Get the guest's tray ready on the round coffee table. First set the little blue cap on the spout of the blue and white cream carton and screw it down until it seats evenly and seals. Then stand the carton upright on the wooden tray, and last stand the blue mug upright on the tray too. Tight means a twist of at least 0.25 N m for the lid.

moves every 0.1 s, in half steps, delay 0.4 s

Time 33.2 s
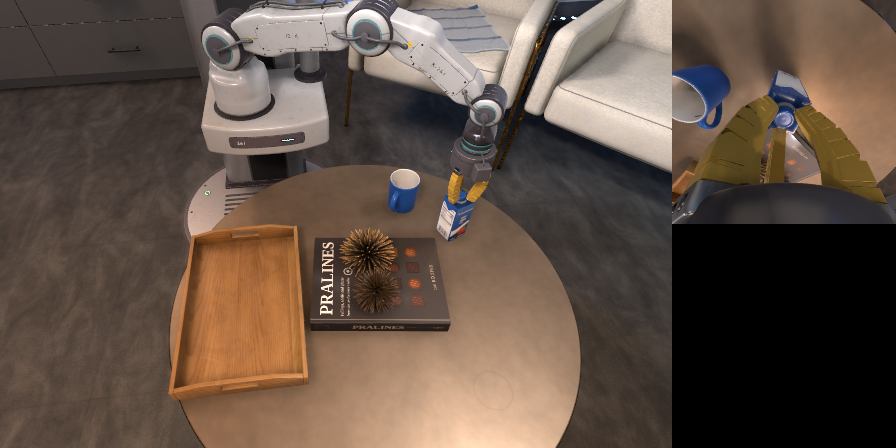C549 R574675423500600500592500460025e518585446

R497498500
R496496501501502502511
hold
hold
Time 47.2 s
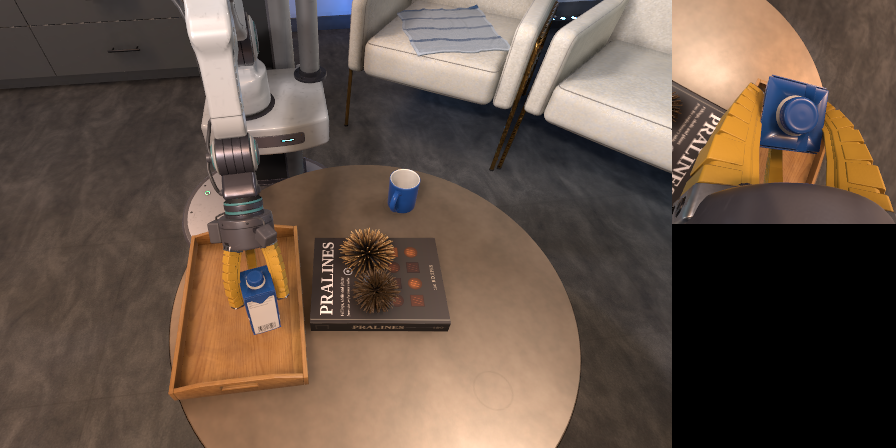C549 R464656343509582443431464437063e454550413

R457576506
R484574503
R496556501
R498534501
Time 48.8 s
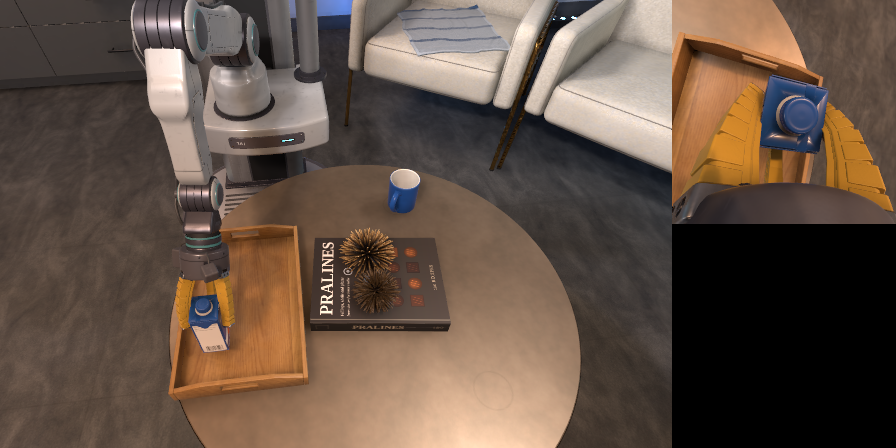C549 R439680344499582442421464450063e440567401

R500528500
R498526501
R498520501
R498514501500500500536
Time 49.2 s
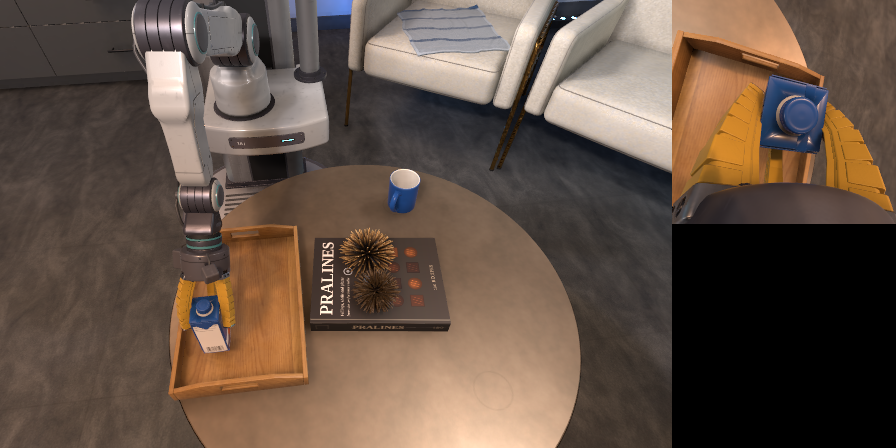C549 R439681344499582442421464450063e440568400

R500506500
hold
hold
hold
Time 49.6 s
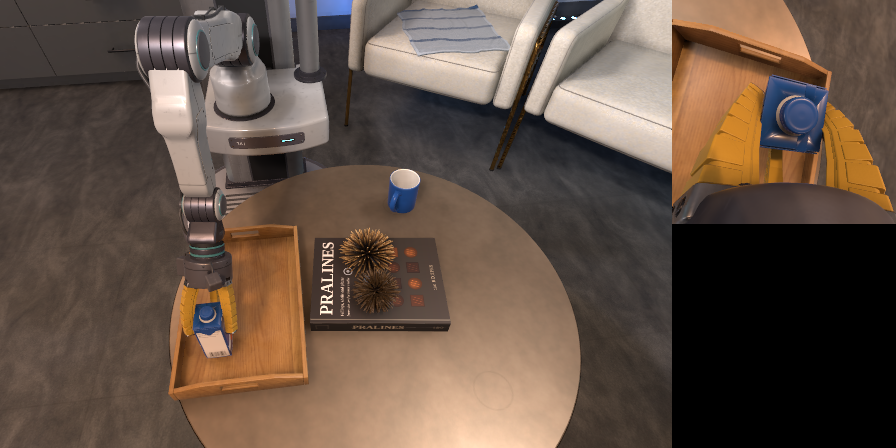C549 R439687344499581442421463451063e440573398

hold
hold
hold
hold
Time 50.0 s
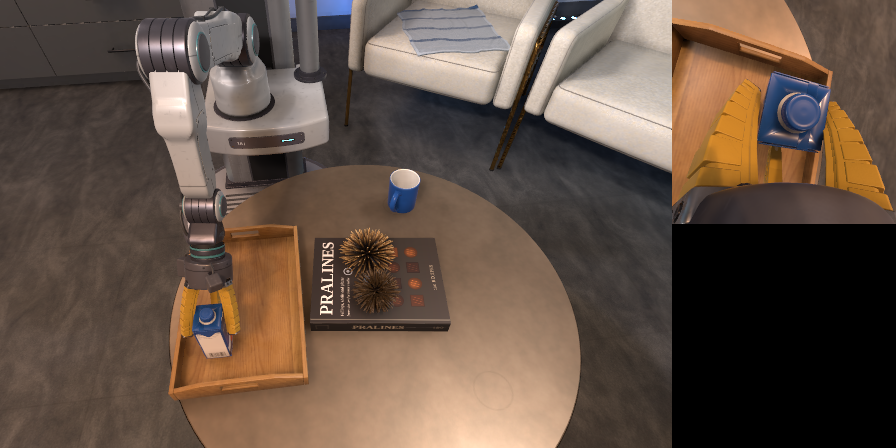C549 R439688344499582442421464450073e440574398

hold
hold
hold
R500494500
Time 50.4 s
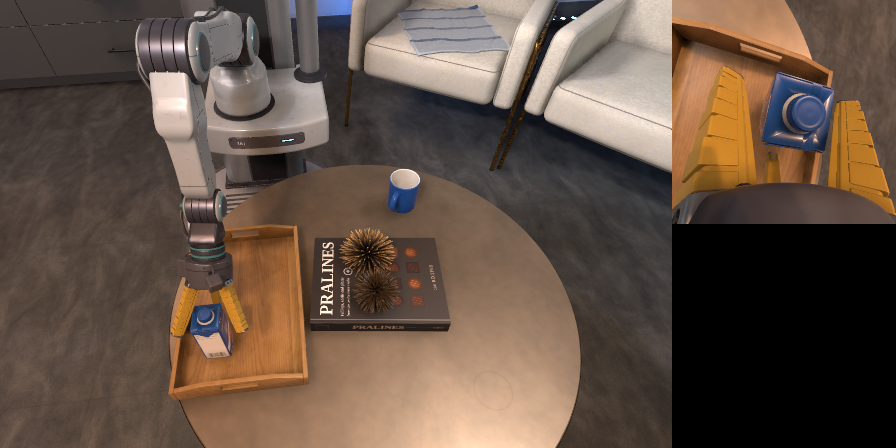C549 R439688344499582442421464450101e440574398

R500482500e500482500
R498466501e500466500
R498454501e500456500
R498448501e500450503
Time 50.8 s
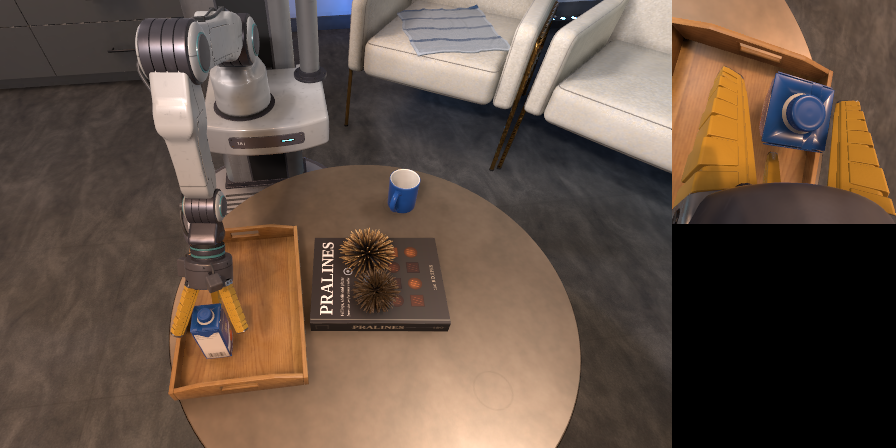C549 R439688344499582442421464450101e440574398

R500450500e500452503
R500460500e500460500
R500466500e500466497
R500476500e500476494
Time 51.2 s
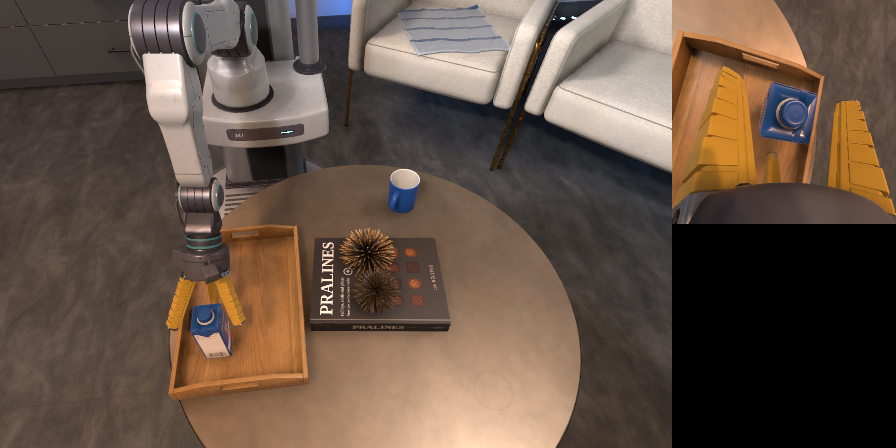C549 R439681344499582442421463450101e440567398

hold
hold
hold
hold
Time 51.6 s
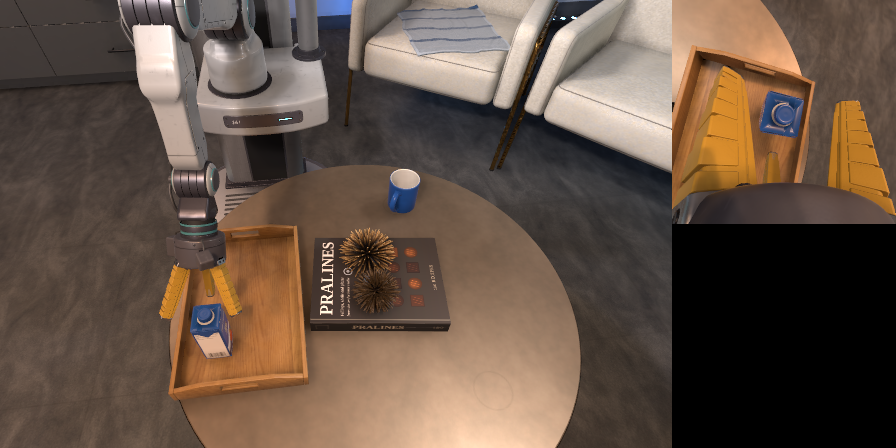C549 R439670344499582442421464450101e440558398

hold
R512476511498494501500
R530452522495488504500
R556436531492478507500
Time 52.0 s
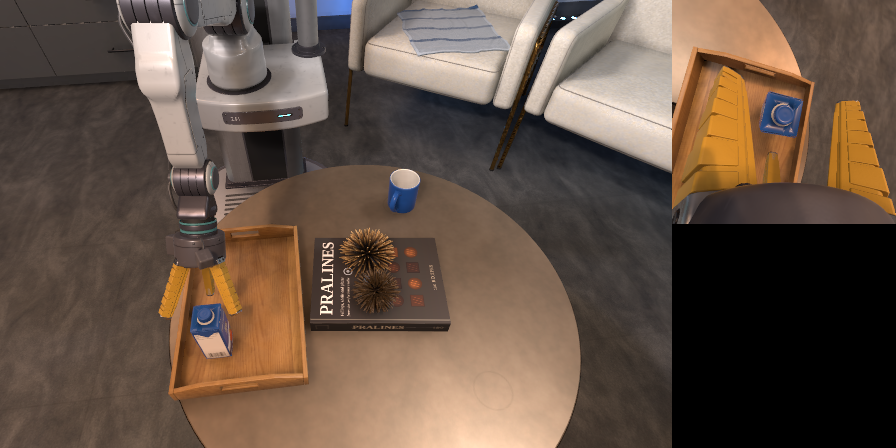C549 R439670344499582442421464450101e440557398

R580434537492470509500
R602448538492464509500
R617468536492460509500
R622482539491458508500
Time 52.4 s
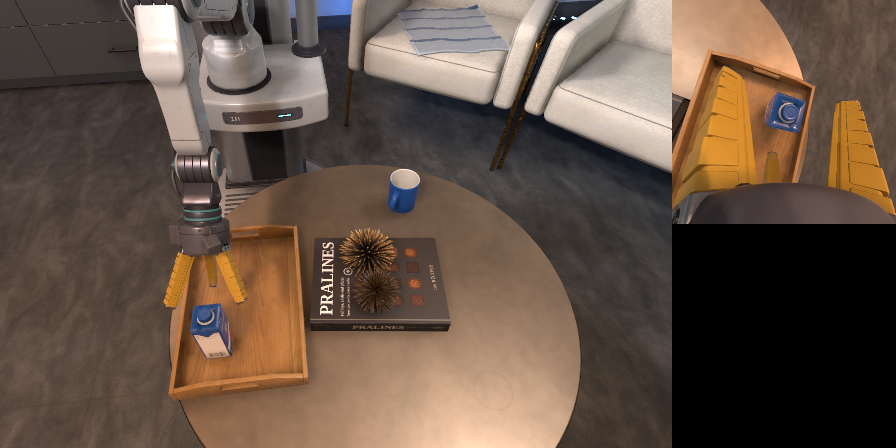C549 R444663347501580440425461446101e442552400

R625488545490458506500
R623494552490458506500
R619496558490458506500
R616496566491458505500
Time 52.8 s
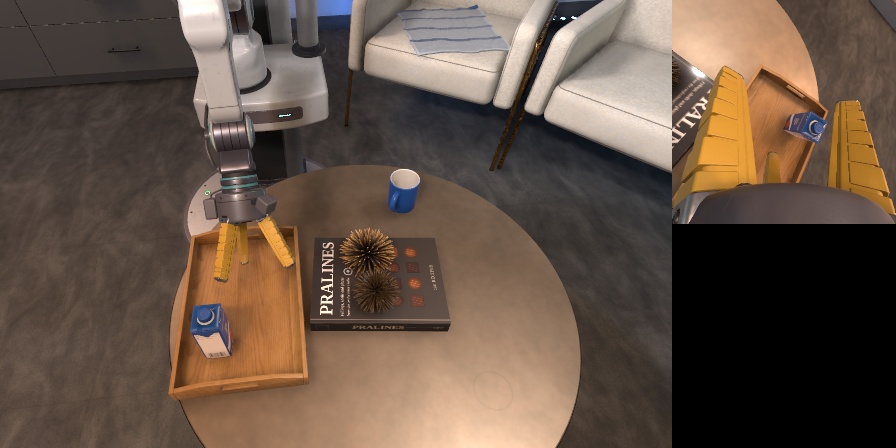C549 R466654355512577437446452431101e454542406

R613498571491458505500
R607500579488458505500
R600502588487458503500
R594504596489458502500
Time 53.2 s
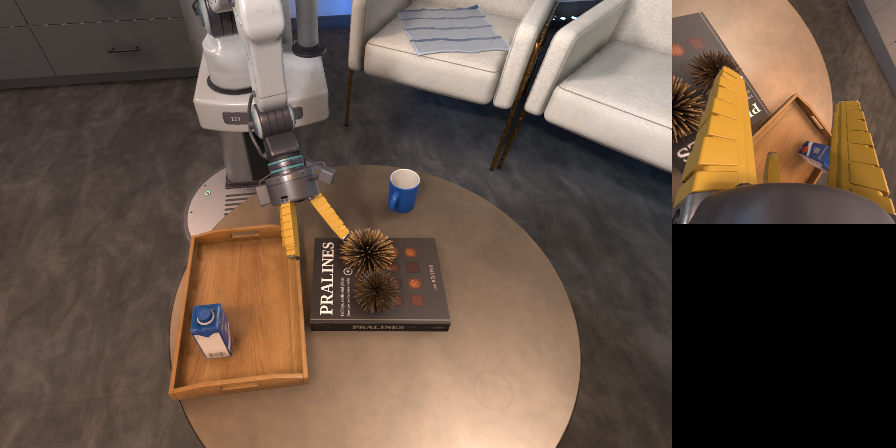C549 R488652365526573437469445423101e469542411

R588508601489458502500
R578510607489458502500
R569512612487458501500
R560516617487458501500
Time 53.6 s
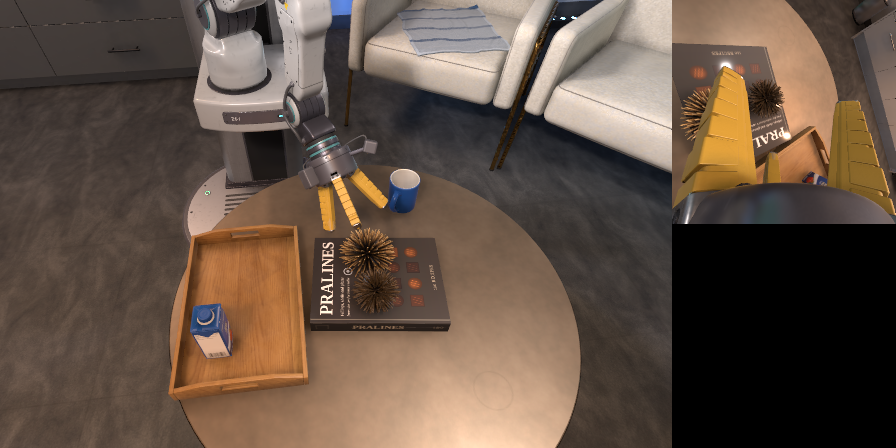C549 R514652384544569443500436423101e484543418

R551520620487458501500
R537518603489464499500
R519510558493480498500
R506502519
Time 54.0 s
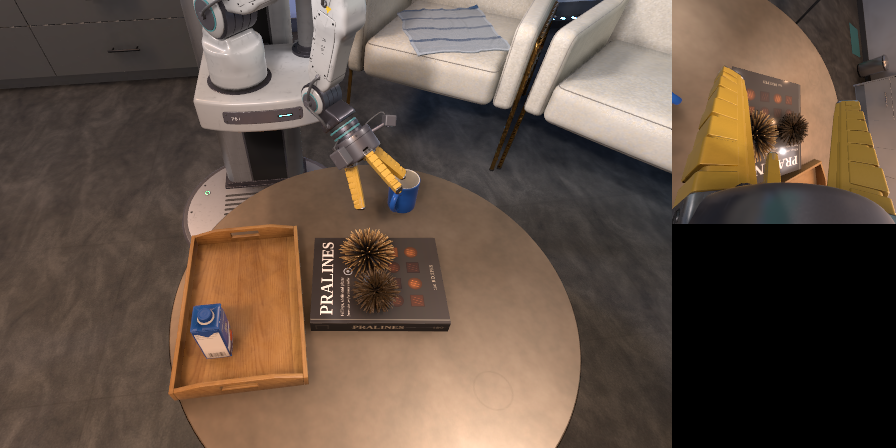C549 R530655407559565453524430433101e499548428

hold
hold
hold
R505502506504496507500
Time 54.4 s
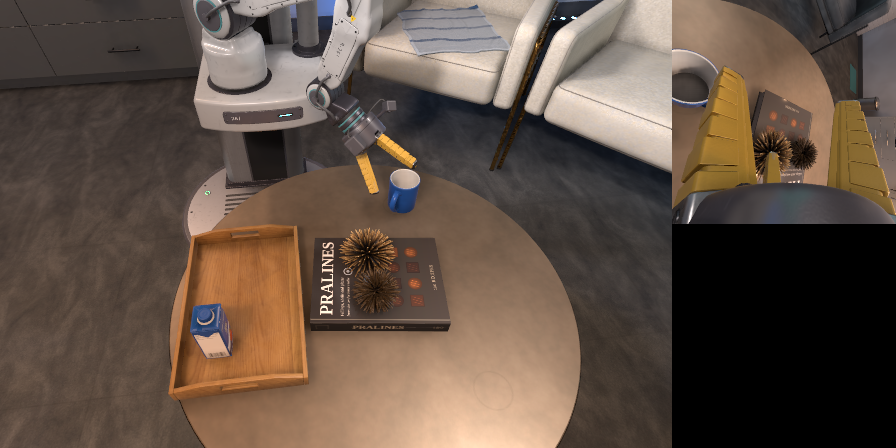C549 R536658424568562461537425445101e510556438

R513504515505492514500
R520506525507488520500
R523510538508484525500
R523512560507478523500
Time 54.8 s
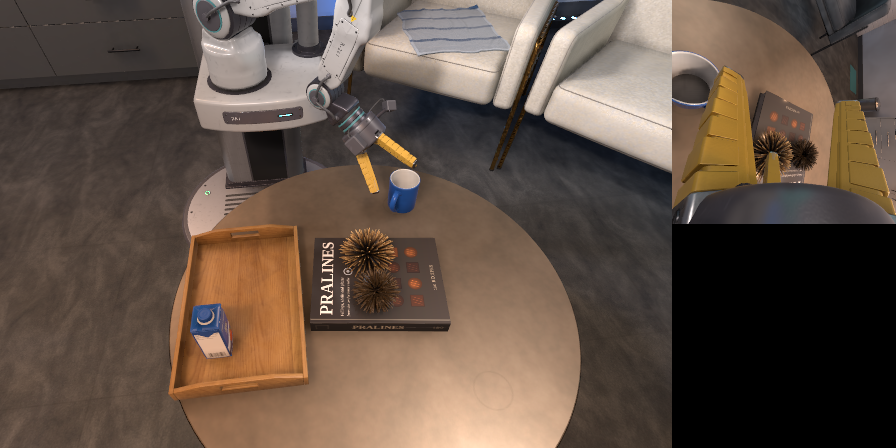C549 R536658424568563462538426445101e511556438

R519518576504474520500
R513534579502474514500
R510546569501478507500
R503550546500486503500
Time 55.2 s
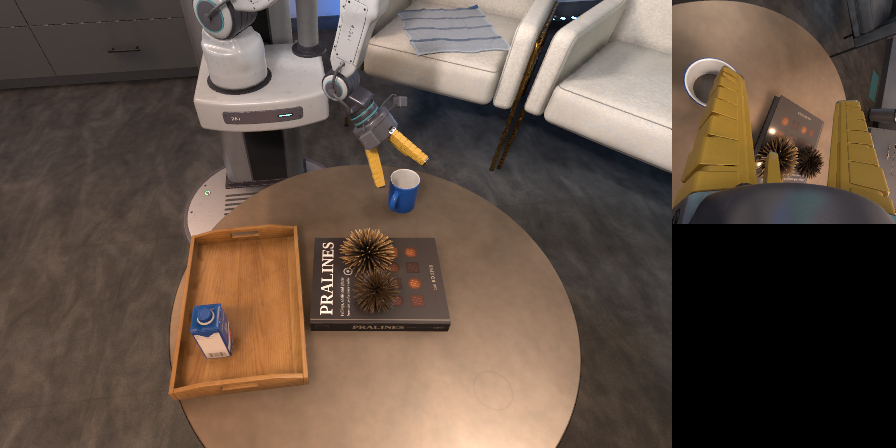C549 R541660431561574472554436446101e510549444

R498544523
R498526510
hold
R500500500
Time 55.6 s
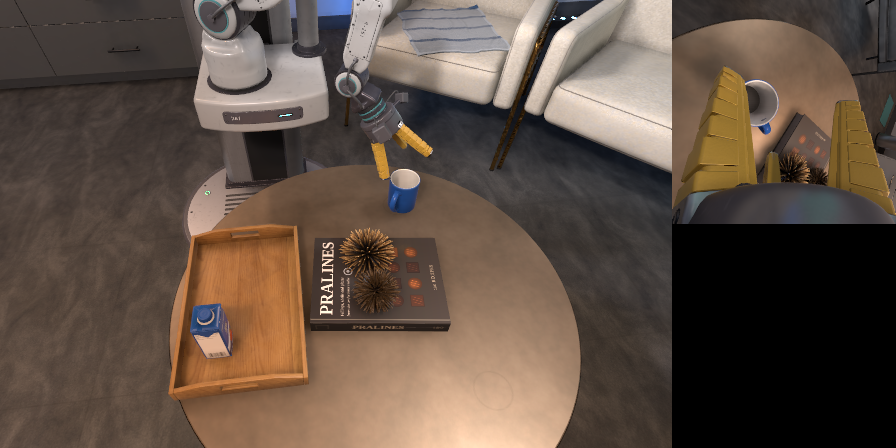C549 R544668446557580483569442456101e515552454

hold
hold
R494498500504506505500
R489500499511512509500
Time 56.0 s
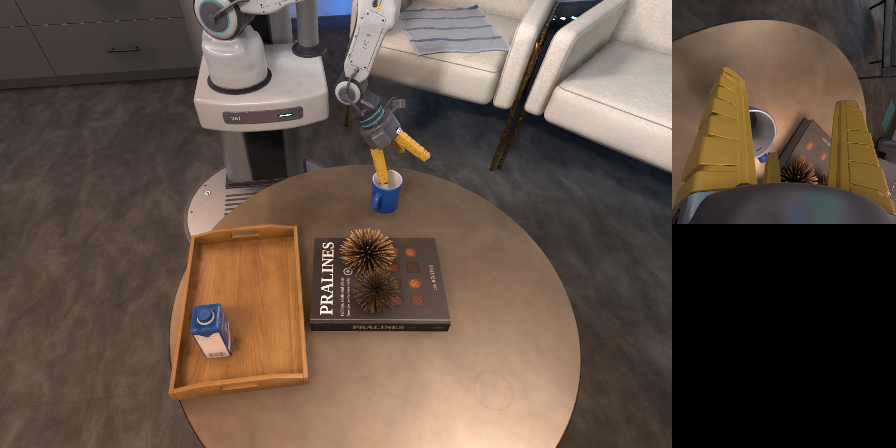C549 R544673448557580484569442457101e519558455

R483500499516518515500
R479500497518522521500
R476502497520524525500
R475504498520526525500
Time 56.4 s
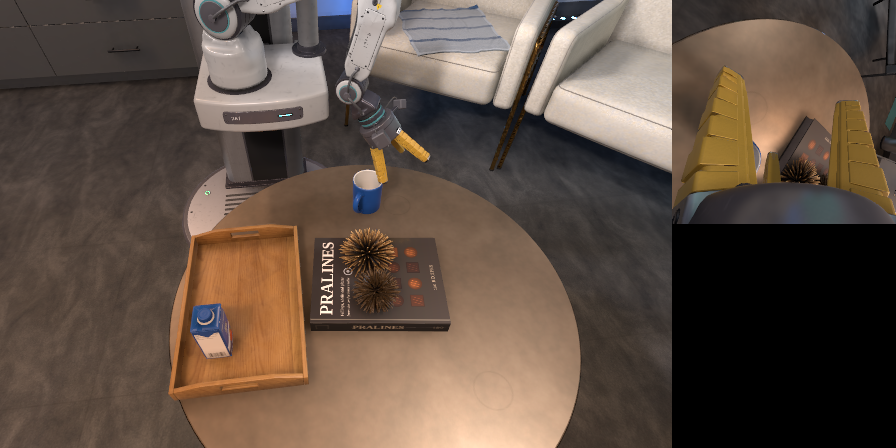C549 R543673448555582484569445454101e518558455

R477506498518528524500
R476510500517528525500
R477512498515528527500
R477512498514526525500
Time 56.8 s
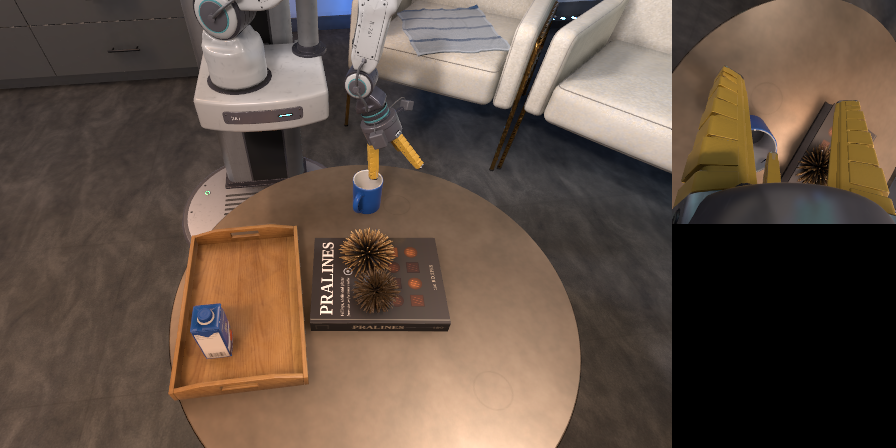C549 R539673448541590488568460438101e516552455

R480510499510522521500
R486508499508516515500
R492504499504508507500
hold
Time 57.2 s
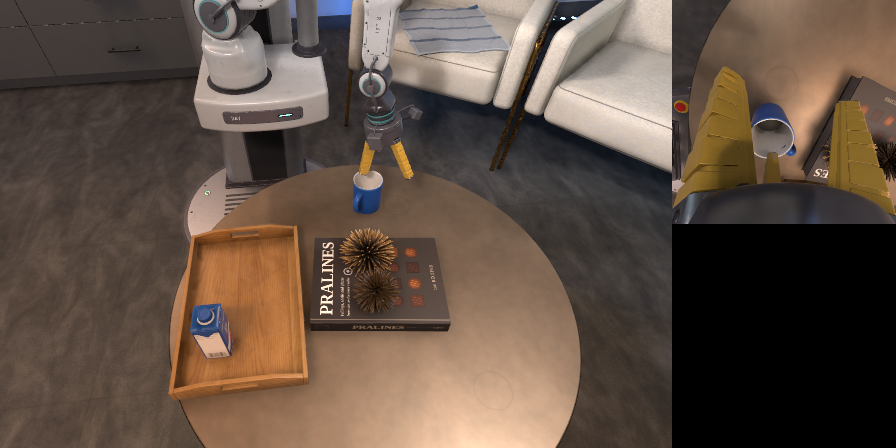C549 R534676448519598494556484419101e515550454

hold
hold
hold
hold
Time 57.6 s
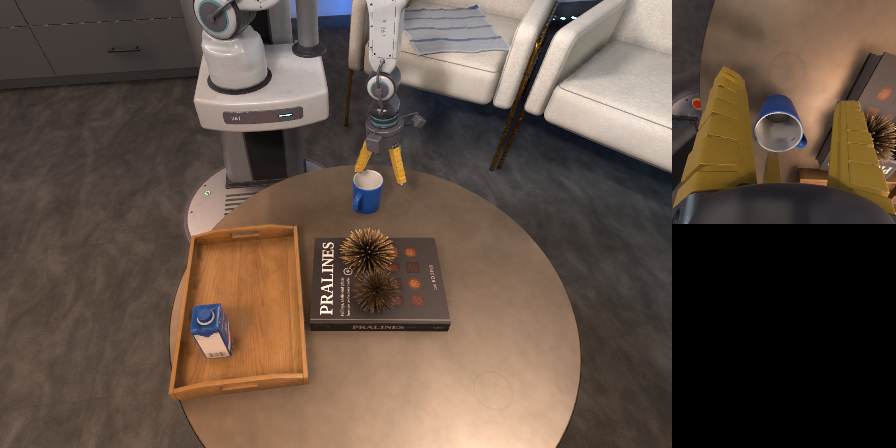C549 R531677449509599497549493413101e515551454

R499500498
hold
hold
R485502498501500502500
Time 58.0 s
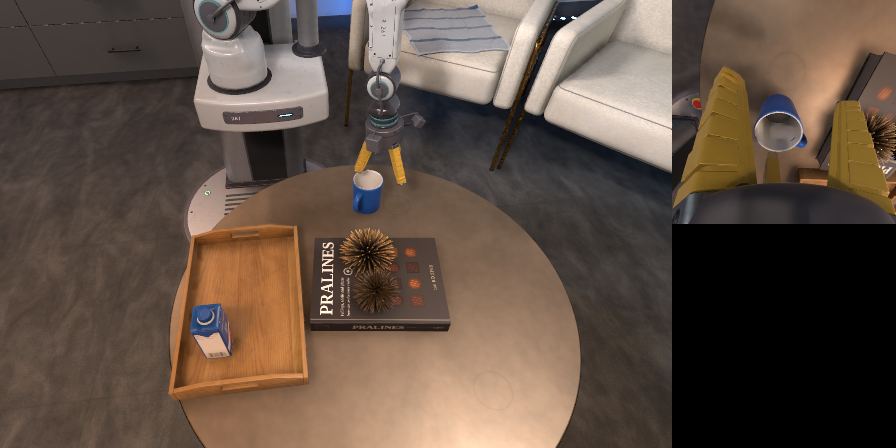C549 R531677448510599497549493413101e515551454

R469504495500498503500
R454508495501498504500
R446514496501498504500
R460530497
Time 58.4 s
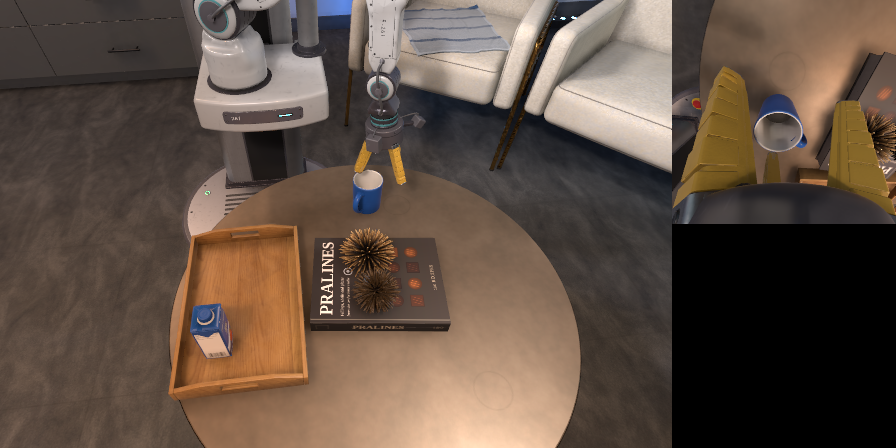C549 R531677448509599497549493413101e515551454

R482544497501498502500
R497542497
R500532497500500500500
R500522497
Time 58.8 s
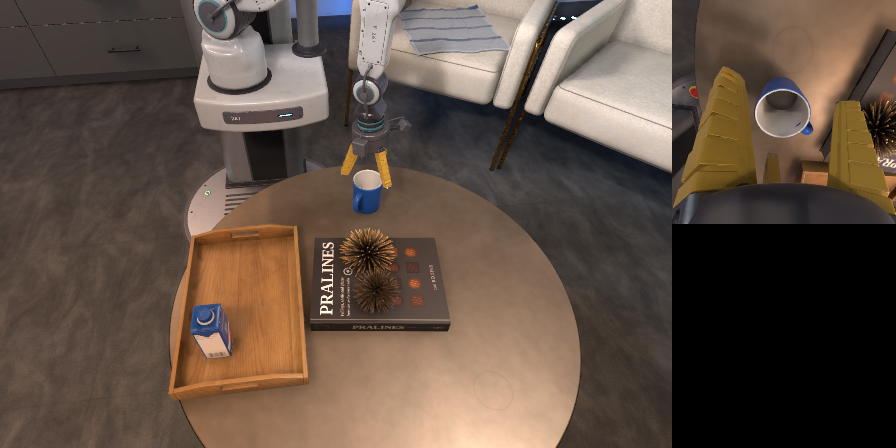C549 R521680448507600497551494414101e514552451

R502516499
R500508500
hold
hold
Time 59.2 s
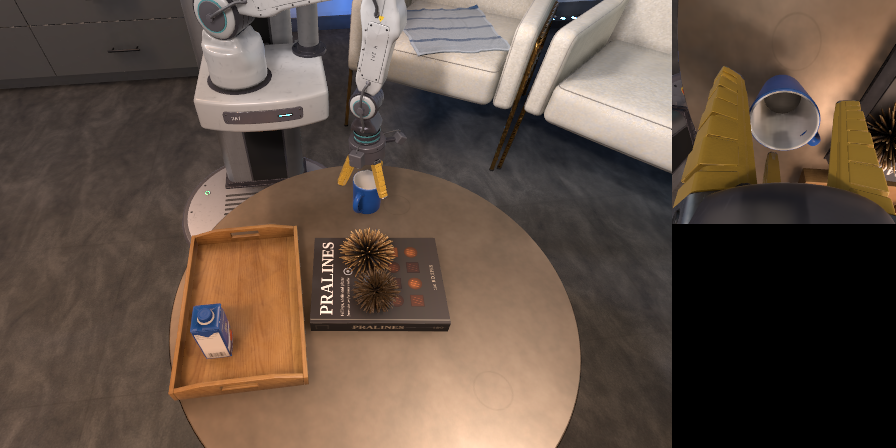C549 R520688447506600498551495414101e517560448

R499500498500500500462
hold
hold
hold
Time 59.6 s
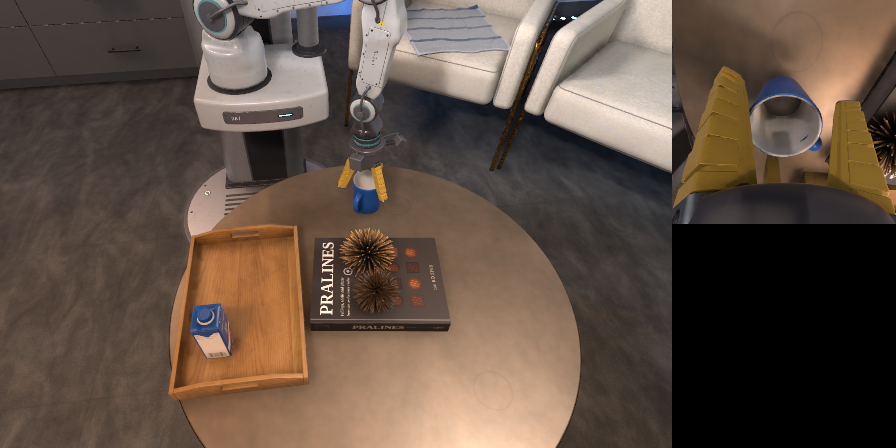C549 R521690447506600498551495414101e518563448

hold
hold
hold
hold
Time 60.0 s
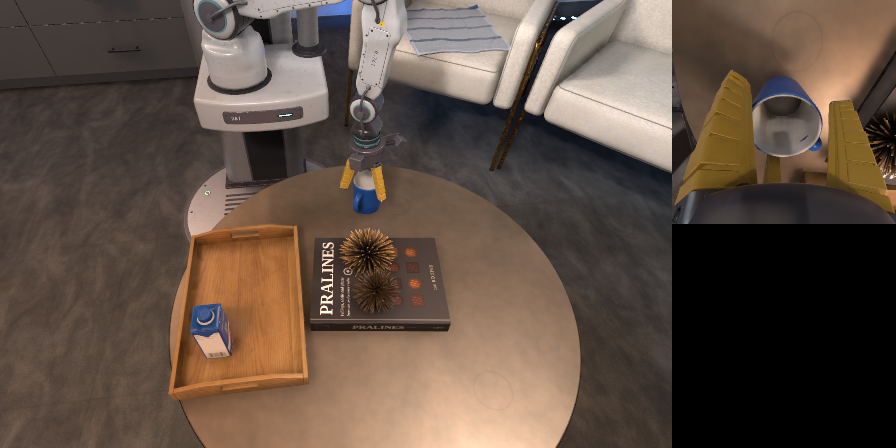C549 R521690447506600498551495414089e518563448

hold
hold
R500494500
R500488500
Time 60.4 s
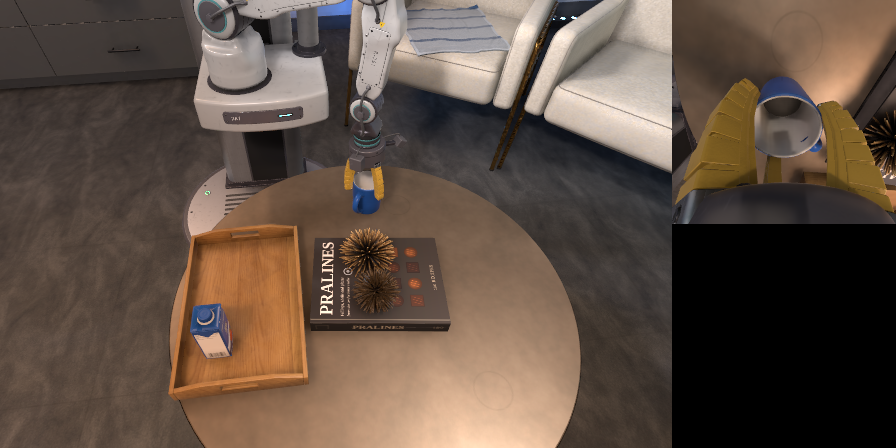C549 R521690447506600498551495414076e518563448

R499478498
R499464498
R497456500
R499460498
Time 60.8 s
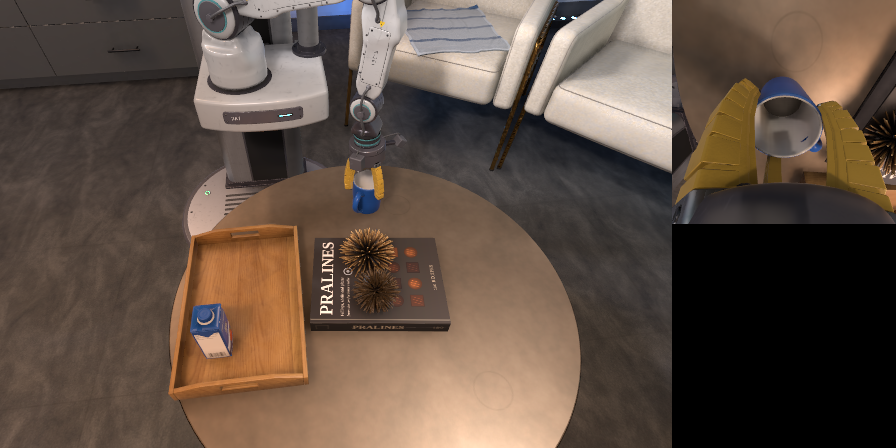C549 R521690447506600498551495414075e518563448

R499472498
hold
hold
hold
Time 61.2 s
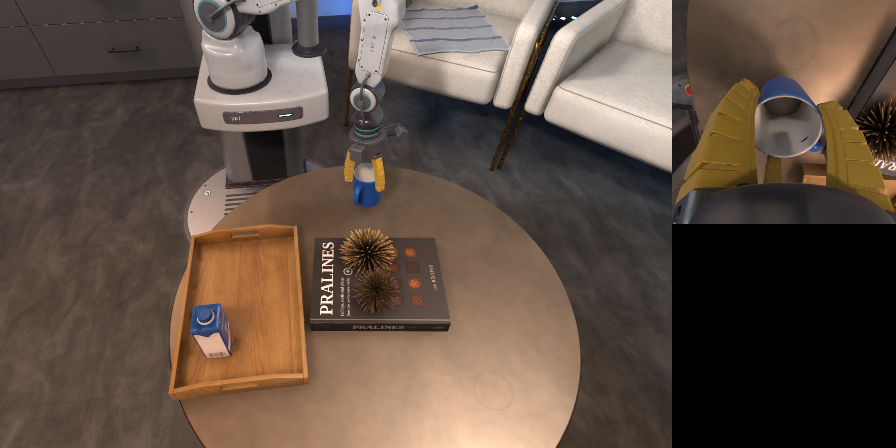C549 R521682447506600498551495414075e516556449

R490478485500506500500
R480458467500512500500
R465448445500522500500
R452452427500530500500
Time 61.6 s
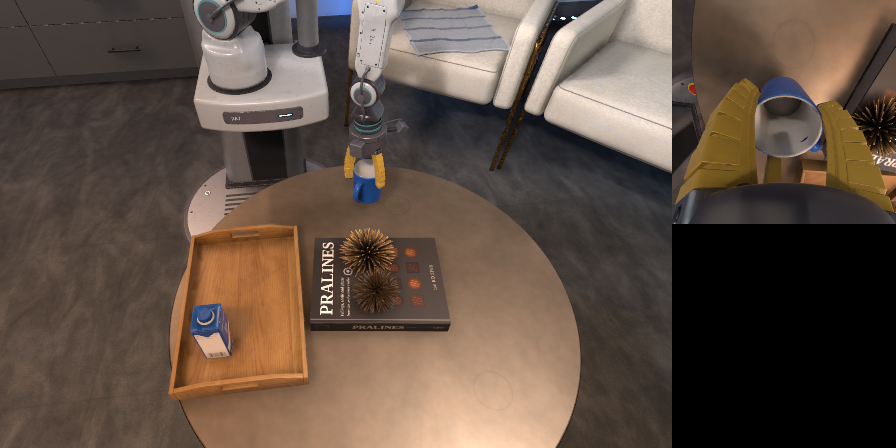C549 R521680447506600498551495414075e514553449

R445466418500534500500
R440480417500534500500
R433488418500536500500
R429492421500536500500
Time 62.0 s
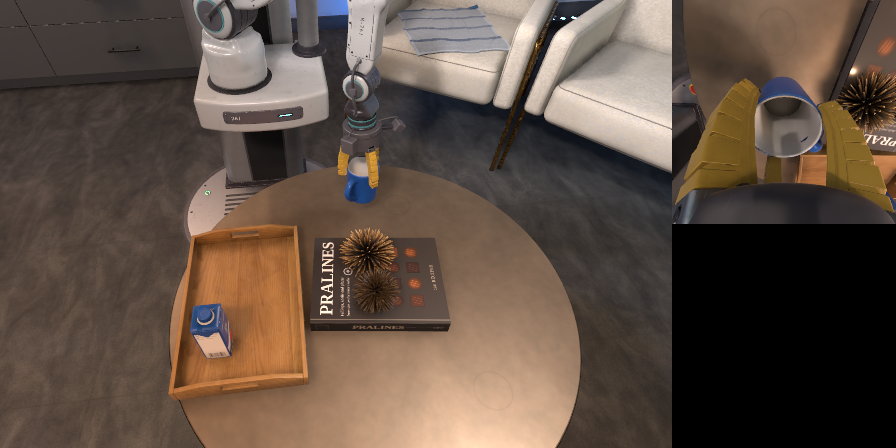C549 R515672439506600497540495409075e508546445

R426496424500536500500
R424498423500536500500
R423500424500536500500
R420502424500536500500
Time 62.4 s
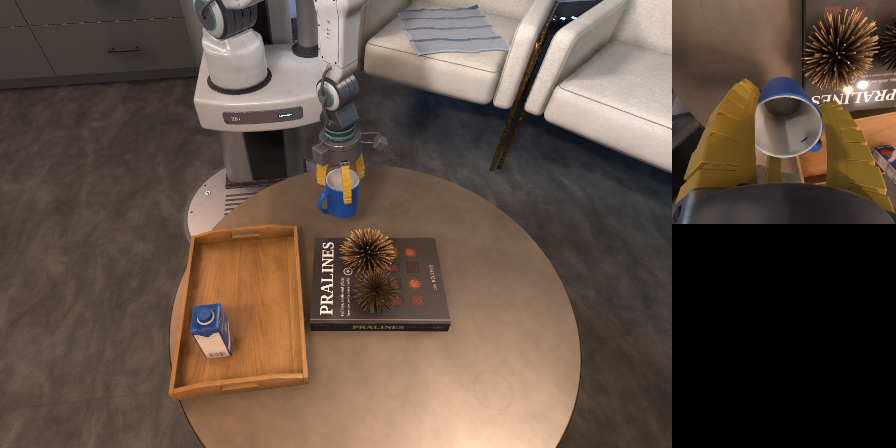C549 R502668421505600496515495401075e496541431

R416504425499536498500
R413506425499536498500
R406508428500536500500
R403512431500536500500
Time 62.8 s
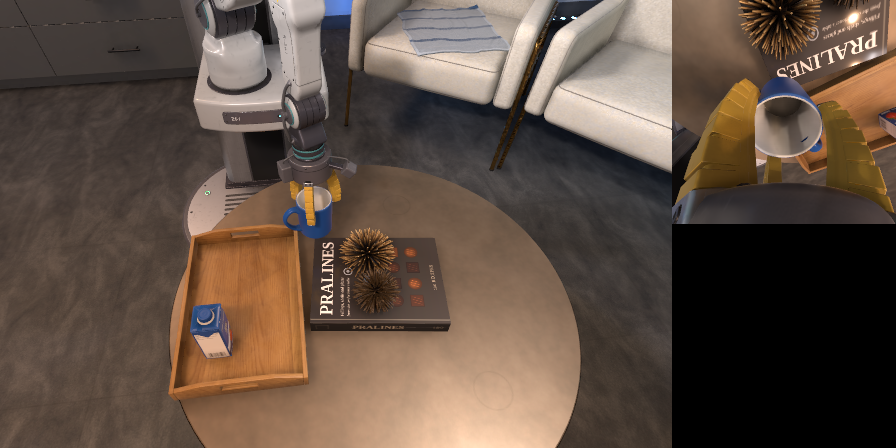C549 R488667407503600495491495401075e481541418

R402522440500534500500
R407536451500530500500
R434554467497520500500
R466564485497510500500
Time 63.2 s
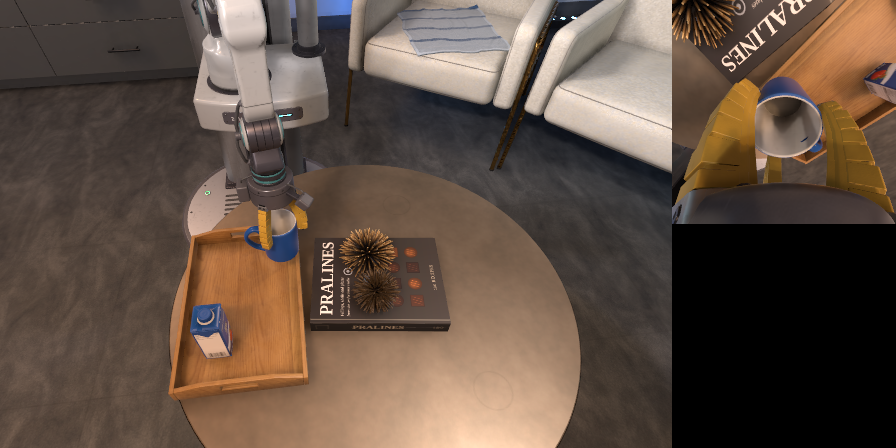C549 R467669390502600494461495408075e464543408

R485558495
R496544498
R500526500
R500516500500500500520
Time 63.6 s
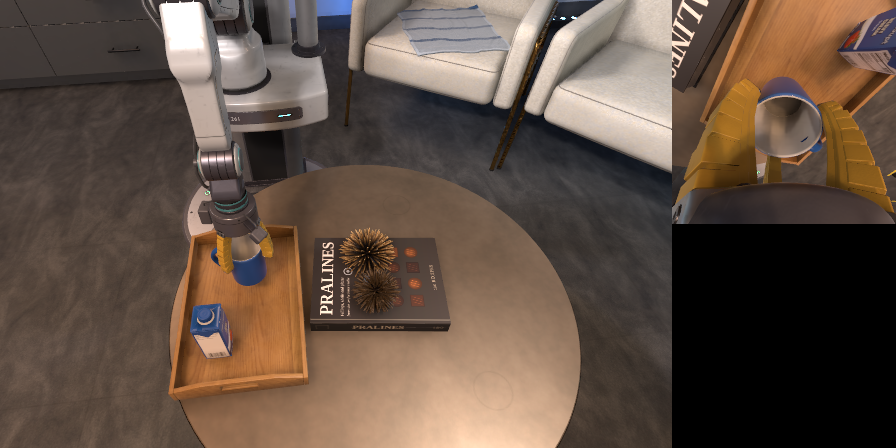C549 R451679381501600493445495417075e450551401

R500508500
hold
hold
hold
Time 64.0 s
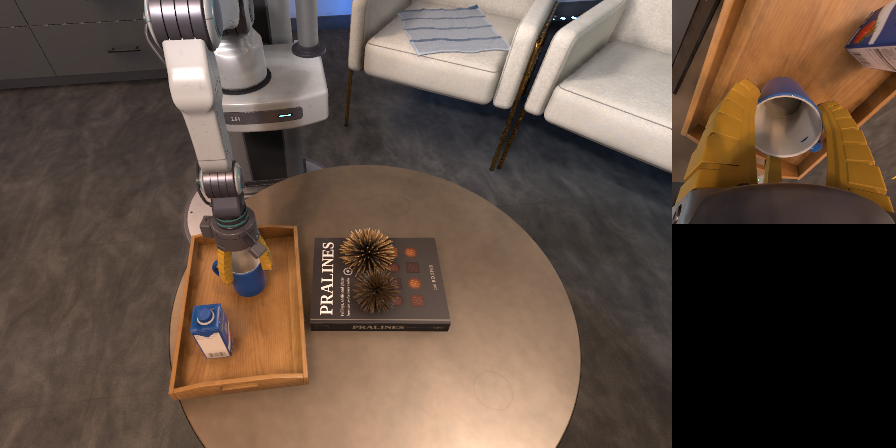C549 R450687380500600493444495417075e448561397

hold
R498500501
hold
hold
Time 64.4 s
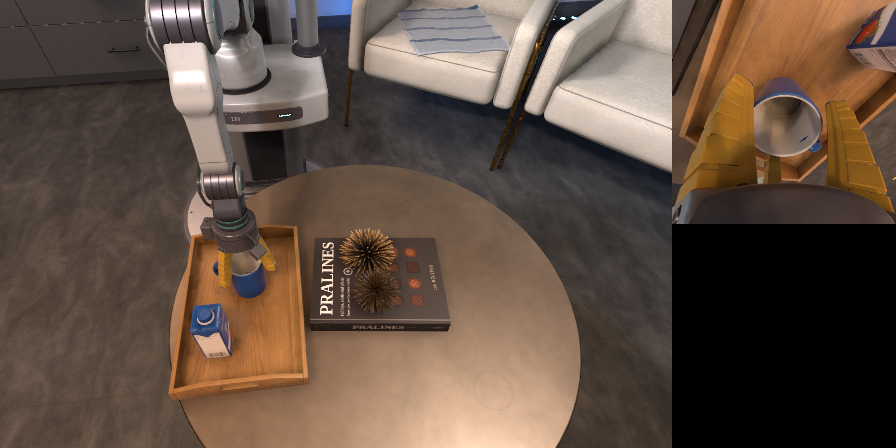C549 R450688380500600493444495417092e448562396

hold
R498488501
R498474501
R498450501497500500500
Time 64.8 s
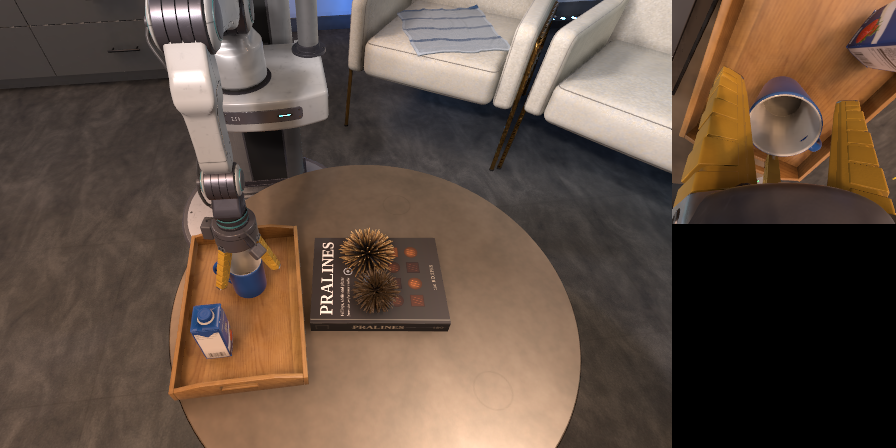C549 R450688381500600493444495417100e448562396

R500428500492500499500
R500410497480500499500
R500406494472500498500
R500418494472500498500
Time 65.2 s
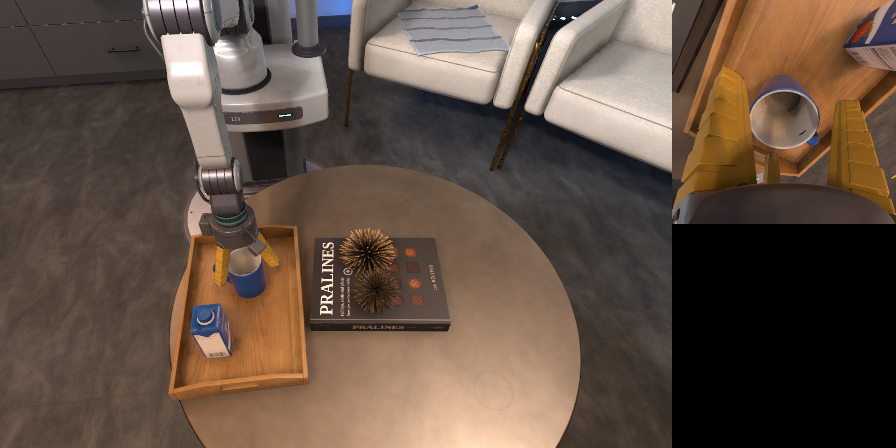C549 R450684381500600493444494417100e448559397

R500440494477500498500
R500470497489500499500
R499492498
hold
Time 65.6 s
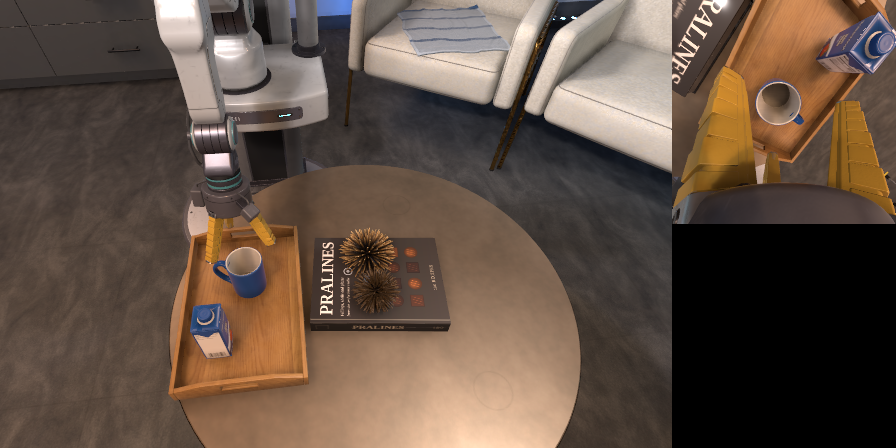C549 R450665380502597477444482419100e448542405

hold
R500500500
hold
hold
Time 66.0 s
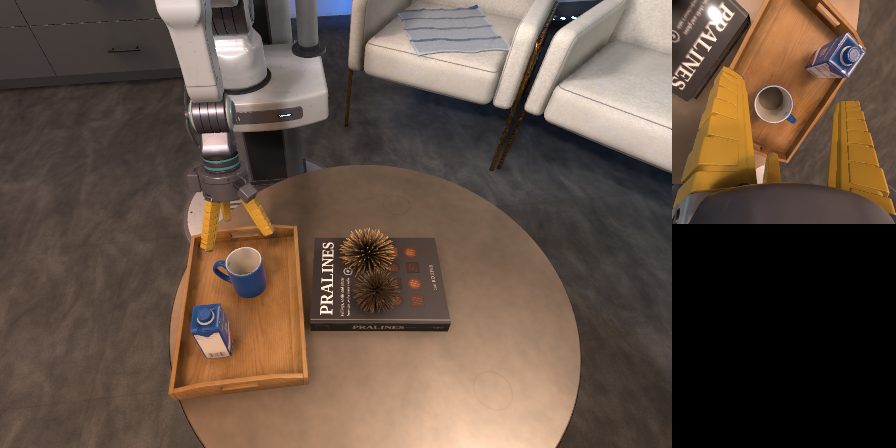C549 R450659379502595470444476421100e447536410

hold
hold
hold
hold
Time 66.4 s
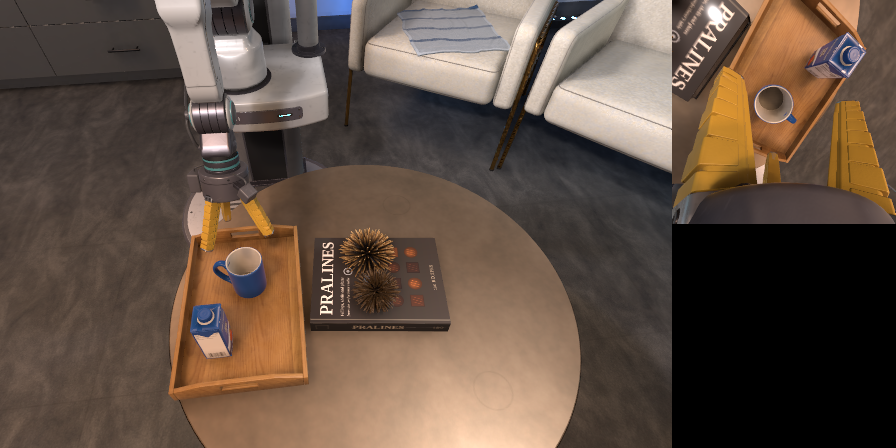C549 R450659379502595470444476421100e447536410

hold
hold
hold
hold
